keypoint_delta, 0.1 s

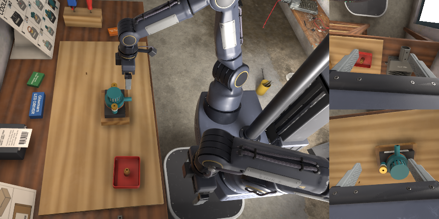R -46 815 657, -1 100 1, 11 1 -99, 102. L 170 713 216, 0 100 0, 12 0 -99, 110. Base. Camera 1013, 11 84 53, 99 -12 0

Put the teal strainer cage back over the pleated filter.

R536486535501499508502500494 L500500500500500500500500500 B500500500
